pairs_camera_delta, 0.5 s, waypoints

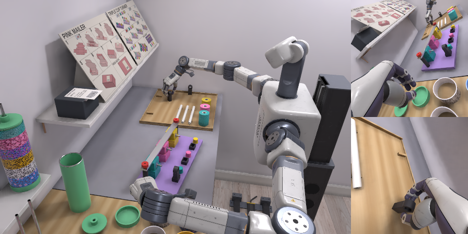R -38 -152 1861, -11 78 61, -83 27 -49, 30, tips 15 24 124, 23 69 126, 7 70 126, -10 40 66, -21 39 60. L -88 264 917, -13 65 75, 31 74 -60, 5, tips 15 -37 124, 24 -57 125, 6 -56 126, -10 -40 66, -22 -39 60. Base. Camera 861, 1 -87 -50

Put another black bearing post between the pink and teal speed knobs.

R: position x=+0 y=+10 z=+6 rotation rx=+0.4 ry=+0.1 rz=-0.2 grip=-2 thumb thumb_x=+0 thumb_y=+3 thumb_z=+0 index index_x=+0 index_y=-3 index_z=+0 middle middle_x=+0 middle_y=-3 middle_z=+0 ring ring_x=+0 ring_y=+0 ring_z=-1 little little_x=+0 little_y=+0 little_z=+0 | L: position x=+0 y=+0 z=+0 thumb thumb_x=+0 thumb_y=+0 thumb_z=+0 index index_x=+0 index_y=+0 index_z=+0 middle middle_x=+0 middle_y=+0 middle_z=+0 ring ring_x=+0 ring_y=+0 ring_z=+0 little little_x=+0 little_y=+0 little_z=+0 | base forward=+0 left=+0 turn_left=+0.0
